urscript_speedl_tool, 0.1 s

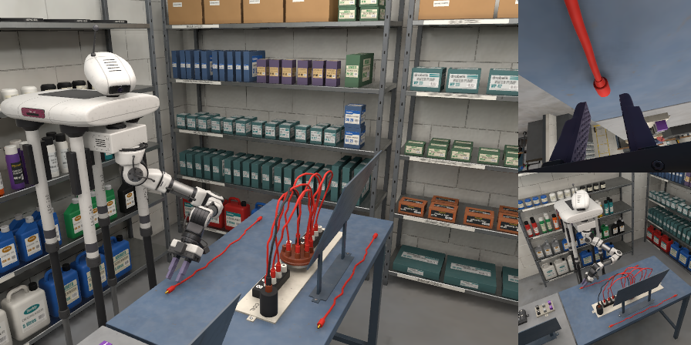R -295 790 1272, -35 71 -61, 86 0 -51, 32. Base. Camera 835, 0 31 95, 100 1 0

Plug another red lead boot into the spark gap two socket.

speedl(in_tool([0.022, 0.004, 0.075, -0.04, 0.07, -0.01]), a=5)
rq_move(191)
set_base([0.000, 0.000, 0.00])
